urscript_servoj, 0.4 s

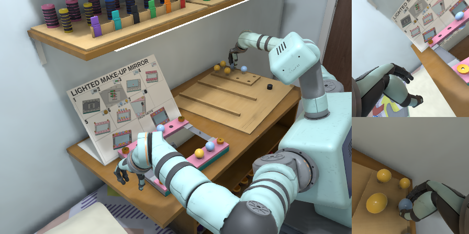R joints 97 79 -79 50 100 -67 51, 694 -580 59, 0 0 -100, 82 -57 0, 27, tips 13 19 105, 18 58 105, 4 59 105. L joints 85 129 -60 124 115 -62 48, 467 426 137, 0 0 -100, -100 -8 1, 42, tips 12 -12 104, 18 -66 105, 3 -67 105. Torso joints 95. Base. Camera -12 802 754, 53 -64 -56, -79 -61 -5
servoj([1.6949, 1.3856, -1.3708, 0.8657, 1.7498, -1.1617, 0.8964]) # right
rq_move(171) # right
set_thumb([0.013, 0.019, 0.105]) # right
set_index([0.018, 0.058, 0.105]) # right
set_middle([0.004, 0.059, 0.105]) # right
servoj([1.4923, 2.2541, -1.0554, 2.1674, 2.0076, -1.0757, 0.8395]) # left
rq_move(121) # left
set_thumb([0.012, -0.012, 0.104]) # left
set_index([0.018, -0.066, 0.105]) # left
set_middle([0.003, -0.067, 0.105]) # left
set_torso([0.095])
set_base([0.000, 0.000, 0.0000])

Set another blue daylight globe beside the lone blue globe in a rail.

servoj([1.7013, 1.3860, -1.3683, 0.8634, 1.7519, -1.1712, 0.8956]) # right
rq_move(227) # right
set_thumb([0.014, 0.032, 0.101]) # right
set_index([0.017, 0.051, 0.103]) # right
set_middle([0.004, 0.053, 0.104]) # right
rq_move(123) # left
set_thumb([0.012, -0.013, 0.105]) # left
